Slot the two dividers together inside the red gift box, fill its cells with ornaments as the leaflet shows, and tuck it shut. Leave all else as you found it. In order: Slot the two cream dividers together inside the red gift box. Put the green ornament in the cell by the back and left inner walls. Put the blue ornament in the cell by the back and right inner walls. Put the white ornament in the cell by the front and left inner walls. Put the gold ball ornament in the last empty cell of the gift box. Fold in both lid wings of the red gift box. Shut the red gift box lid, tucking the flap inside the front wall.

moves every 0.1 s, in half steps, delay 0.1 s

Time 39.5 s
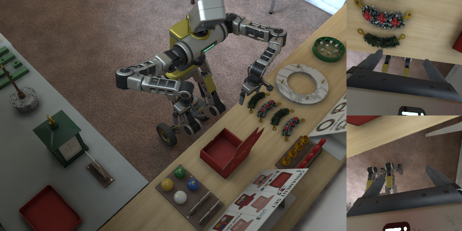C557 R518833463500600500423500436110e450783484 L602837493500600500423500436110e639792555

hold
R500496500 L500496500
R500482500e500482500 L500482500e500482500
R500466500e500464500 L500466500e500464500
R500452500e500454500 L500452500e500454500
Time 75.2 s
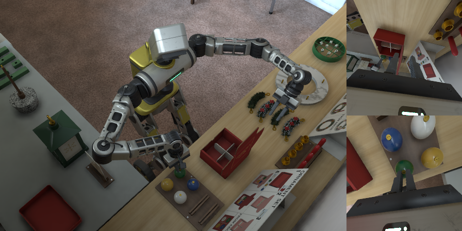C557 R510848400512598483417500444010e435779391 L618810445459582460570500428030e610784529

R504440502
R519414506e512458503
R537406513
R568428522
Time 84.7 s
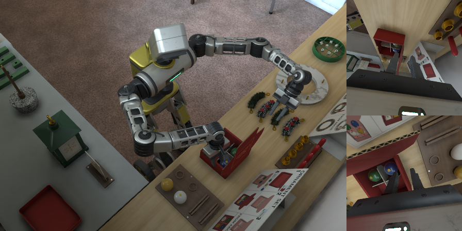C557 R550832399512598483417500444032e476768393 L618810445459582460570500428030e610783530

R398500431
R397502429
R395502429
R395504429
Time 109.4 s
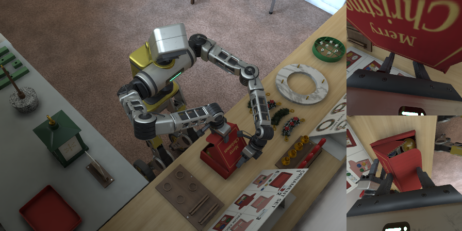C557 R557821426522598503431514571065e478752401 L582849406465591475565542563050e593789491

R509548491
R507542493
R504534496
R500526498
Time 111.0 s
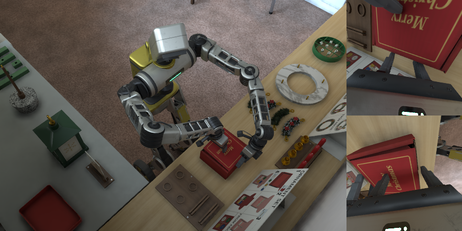C557 R555842428515598510430504571085e484762398 L582850406465591475565542563050e593788491

R498514502502500504500
R498512502
hold
hold
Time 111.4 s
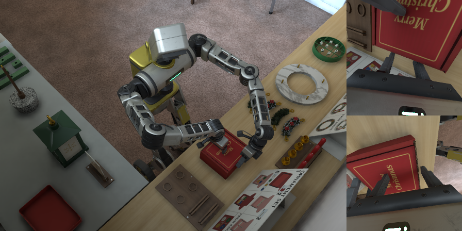C557 R555844428513599511430501571085e485764398 L582849406465591475565542563050e593788491

R496478500 L504474496
R490448497502500502496 L508446495500500502530
R471418485 L514418505
R447412470 L520408522
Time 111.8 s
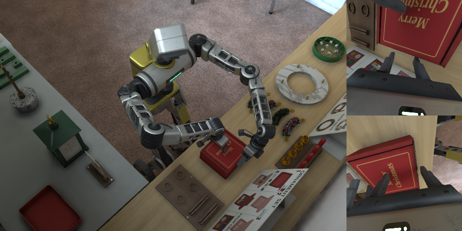C557 R554840428513599511430501571081e483762398 L583844406465590475565542563050e592786490

R426422460 L525416552
R411438452e397482491 L527432578
R405446448e389492494 L532444592
R407450450e394502499 L531450598
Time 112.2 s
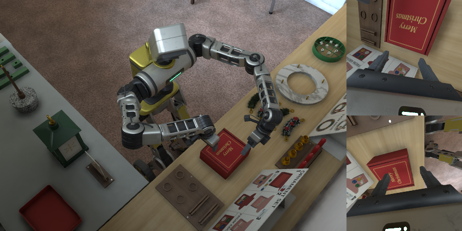C557 R539823419513598512430501571081e463756395 L588827416465590475565542563080e599776501

R420458457e410508504 L531454598
R437466465e434510506 L530456596
R464480481e464506503 L525462582
Re490498503 L520472563
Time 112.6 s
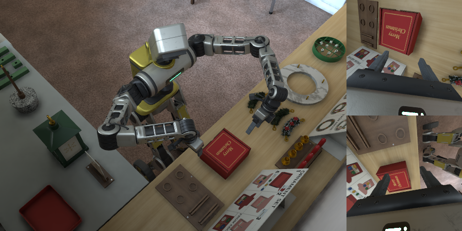C557 R522814410513598512430501571081e443758395 L594816437465590475565543563080e607771522

R500502498 L511486533
hold
L498500500
hold
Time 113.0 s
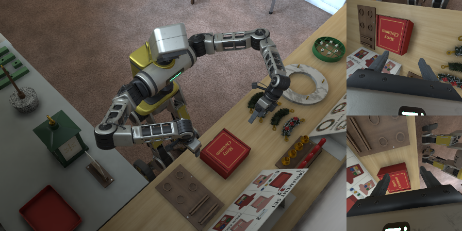C557 R521813409513598512430500571081e442758395 L597812445465590475565543563080e608770530

hold
hold
hold
hold
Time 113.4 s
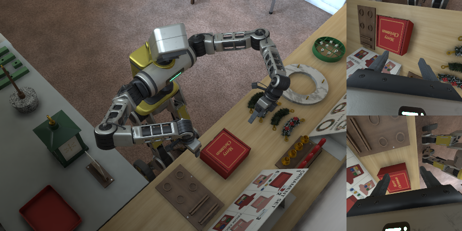C557 R521813409512599512430500571081e442757395 L597812445465590475565543563080e608770530

hold
hold
hold
hold
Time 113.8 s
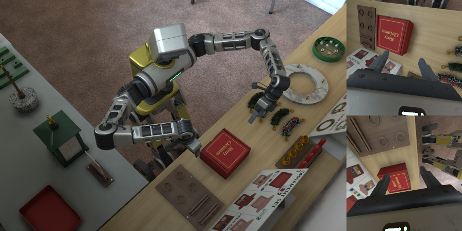C557 R521813409512599512430500571081e442757395 L597812445465590475565543563080e608770530

done
